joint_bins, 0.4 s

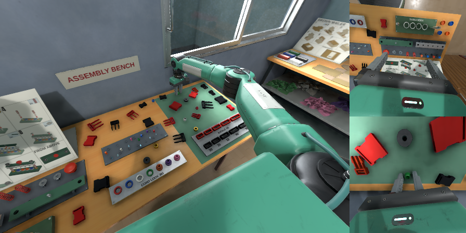R joints 80 31 -87 46 85 -82 -1, 780 -362 17, -1 0 -100, -27 96 0, 27. L joints 101 82 -74 127 -71 111 -132, 386 401 286, -1 0 -100, 0 100 0, 110. Torso joints 560. Base. Camera 127 -32 570, 61 -28 -74, -42 -91 0

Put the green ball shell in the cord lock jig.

129 129 128 129 128 126 129 36 128 128 128 128 128 128 128 255 128 128 128 128
